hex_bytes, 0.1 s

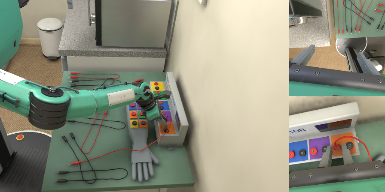R 162 829 768, 59 81 6, 11 0 -99, 25. L -270 519 1190, 0 100 0, -12 0 -99, 110. Camera 931, 6 67 74, 100 -10 0

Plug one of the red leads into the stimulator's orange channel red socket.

803805801800800800C26800800800800800800000
